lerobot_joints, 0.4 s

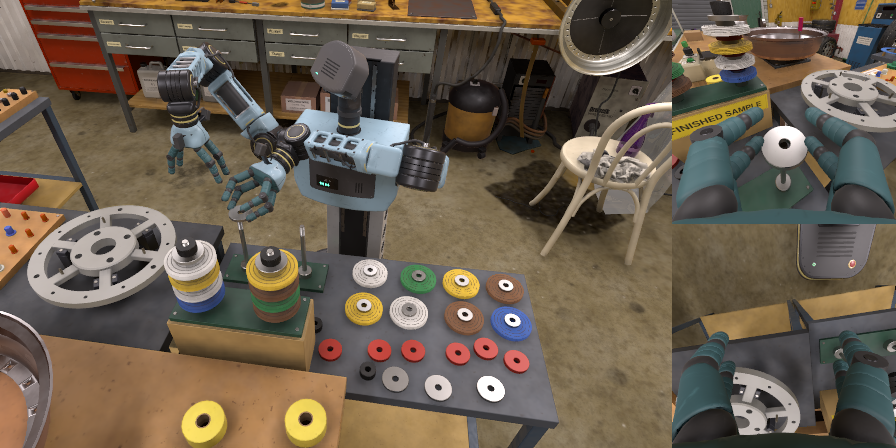R joints 13 137 15 108 -36 99 114, 329 -316 984, 0 0 -100, 0 100 0, 112, tips 19 -66 131, 19 66 131, -19 66 131, -19 -66 131. L joints 123 4 -87 111 -130 83 5, 435 -150 990, 89 -35 -31, -37 -93 0, 42, tips 19 29 131, 19 -29 131, -19 -30 131, -19 32 131. Torso joints 440. Base. Camera 1088 273 1610, -71 -21 -67, -29 96 1
{"right_j1.pos": 13.3, "right_j2.pos": 136.7, "right_j3.pos": 15.5, "right_j4.pos": 108.0, "right_j5.pos": -36.0, "right_j6.pos": 99.3, "right_j7.pos": 113.7, "right_grip.pos": 100, "right_thumb_x.pos": 18.6, "right_thumb_y.pos": -65.8, "right_thumb_z.pos": 131.2, "right_index_x.pos": 18.6, "right_index_y.pos": 65.7, "right_index_z.pos": 131.2, "right_middle_x.pos": -18.6, "right_middle_y.pos": 65.7, "right_middle_z.pos": 131.2, "right_ring_x.pos": -18.6, "right_ring_y.pos": -65.7, "right_ring_z.pos": 131.2, "left_j1.pos": 123.5, "left_j2.pos": 4.0, "left_j3.pos": -87.2, "left_j4.pos": 111.5, "left_j5.pos": -129.9, "left_j6.pos": 82.6, "left_j7.pos": 5.2, "left_grip.pos": 38, "left_thumb_x.pos": 18.6, "left_thumb_y.pos": 29.5, "left_thumb_z.pos": 131.2, "left_index_x.pos": 18.6, "left_index_y.pos": -29.1, "left_index_z.pos": 131.0, "left_middle_x.pos": -18.6, "left_middle_y.pos": -30.1, "left_middle_z.pos": 131.1, "left_ring_x.pos": -18.6, "left_ring_y.pos": 31.6, "left_ring_z.pos": 131.3, "t1.pos": 440.5, "forward.pos": 0.0, "left.pos": 0.0, "turn_left.pos": 0.0}

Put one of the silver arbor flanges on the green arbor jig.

{"right_j1.pos": 13.3, "right_j2.pos": 136.7, "right_j3.pos": 15.5, "right_j4.pos": 108.0, "right_j5.pos": -36.0, "right_j6.pos": 99.3, "right_j7.pos": 113.7, "right_grip.pos": 100, "right_thumb_x.pos": 18.6, "right_thumb_y.pos": -65.8, "right_thumb_z.pos": 131.2, "right_index_x.pos": 18.6, "right_index_y.pos": 65.7, "right_index_z.pos": 131.2, "right_middle_x.pos": -18.6, "right_middle_y.pos": 65.7, "right_middle_z.pos": 131.2, "right_ring_x.pos": -18.6, "right_ring_y.pos": -65.7, "right_ring_z.pos": 131.2, "left_j1.pos": 122.9, "left_j2.pos": 4.0, "left_j3.pos": -88.0, "left_j4.pos": 110.6, "left_j5.pos": -130.8, "left_j6.pos": 81.6, "left_j7.pos": 4.9, "left_grip.pos": 38, "left_thumb_x.pos": 18.6, "left_thumb_y.pos": 30.0, "left_thumb_z.pos": 130.7, "left_index_x.pos": 18.6, "left_index_y.pos": -29.5, "left_index_z.pos": 131.1, "left_middle_x.pos": -18.6, "left_middle_y.pos": -4.1, "left_middle_z.pos": 123.1, "left_ring_x.pos": -18.6, "left_ring_y.pos": 4.6, "left_ring_z.pos": 123.3, "t1.pos": 440.5, "forward.pos": 0.0, "left.pos": -0.1, "turn_left.pos": 0.0}
